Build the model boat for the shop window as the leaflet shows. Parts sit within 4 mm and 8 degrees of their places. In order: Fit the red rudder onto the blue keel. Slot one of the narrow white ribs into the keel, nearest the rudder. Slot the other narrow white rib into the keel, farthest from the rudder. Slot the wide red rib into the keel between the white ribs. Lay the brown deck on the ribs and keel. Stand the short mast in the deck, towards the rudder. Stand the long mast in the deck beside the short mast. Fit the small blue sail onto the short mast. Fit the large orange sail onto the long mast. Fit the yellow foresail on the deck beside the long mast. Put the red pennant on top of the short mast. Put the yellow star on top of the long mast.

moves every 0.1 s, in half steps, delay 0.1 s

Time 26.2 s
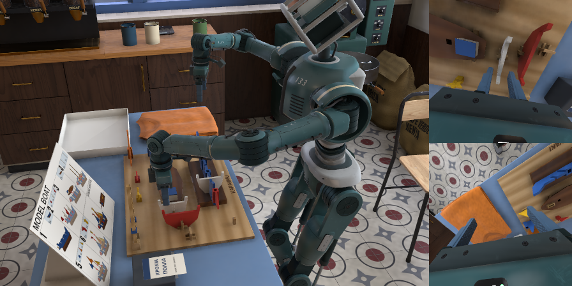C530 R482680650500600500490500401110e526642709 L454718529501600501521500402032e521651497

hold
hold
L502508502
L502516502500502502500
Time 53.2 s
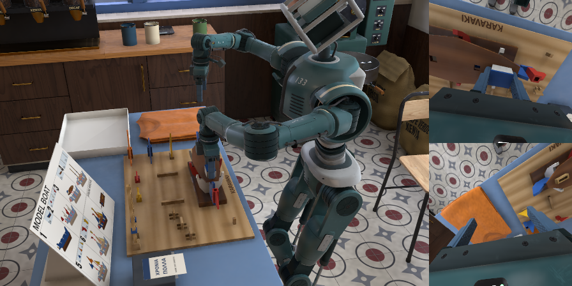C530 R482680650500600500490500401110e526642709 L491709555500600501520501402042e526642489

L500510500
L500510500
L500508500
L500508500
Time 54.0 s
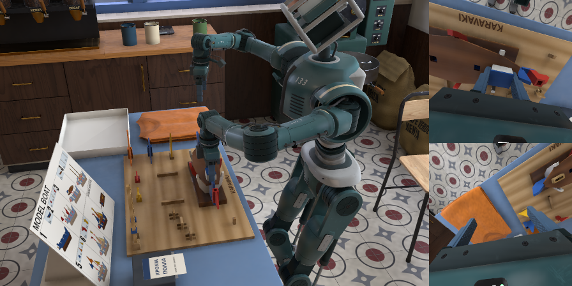C530 R482680650500600500490500401110e526642709 L491713555500600500520501402042e525643490

L500500500
hold
hold
L500500500500500500500
L500500500500500500510
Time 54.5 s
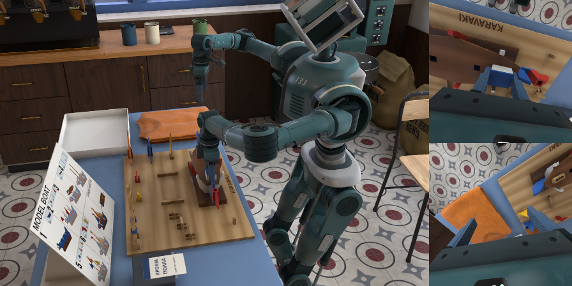C530 R482680650500600500490500401110e526642709 L491713555500600501520501402042e525643489

L500500500500500500506
hold
hold
L500496500
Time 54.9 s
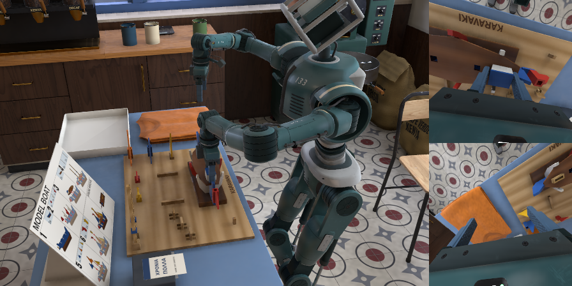C530 R482680650500600500490500401110e526642709 L491713555500600501520501402048e525643490

L500488500
L498470498
L496446498
L485434489500500502500
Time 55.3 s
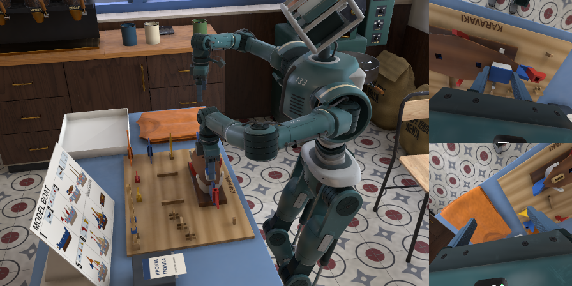C530 R482680650500600500490500401110e526642709 L490709555500600501520501402048e526642489

L459444467499500508500
L434460446497500512500
L423470437497500514500
L421476435497500514500
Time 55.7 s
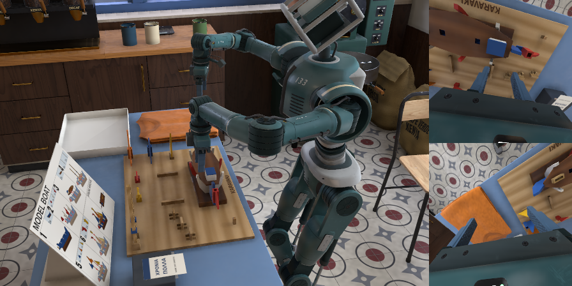C530 R482680650500600500490500401110e526642709 L480696546493600500520501402048e528636487

L421476433495500514500
L421476435495500516500
L419476435497500516500
L421476435497500514500e498494504
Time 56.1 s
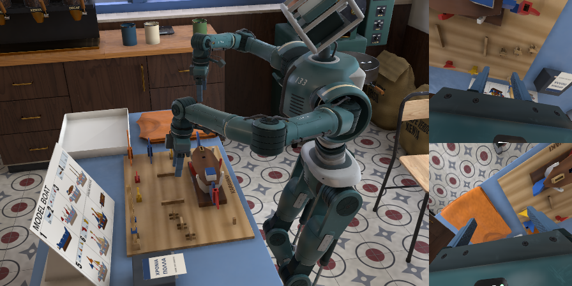C530 R482680650500600500490500401110e526642709 L462691532483598497520501402048e529635485

L421478435497500514500e493494509
L421478437497500516500e491494513
L421476435495500516500
L425480438495500516500
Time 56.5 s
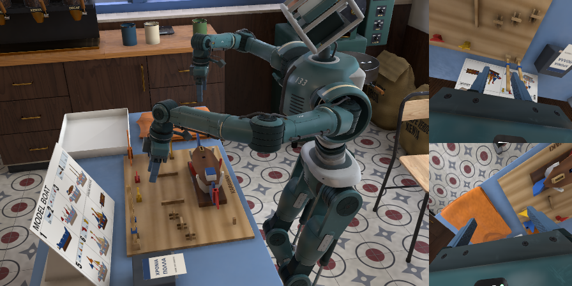C530 R482680650500600500490500401110e526642709 L445685517472596495520501402048e528634487

L432496446497500514500
L447510458497498510500
L472520478
L490522495500500504500
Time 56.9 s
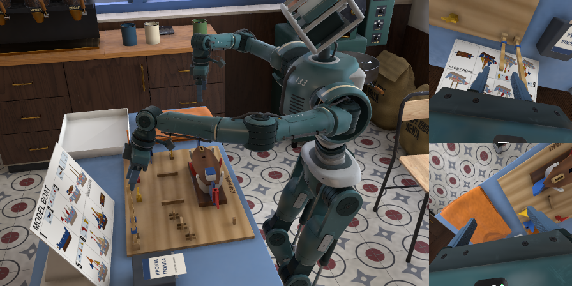C530 R482680650500600500490500401110e526642709 L432685506465593493521500402048e524636492

hold
hold
L500500502
hold
hold
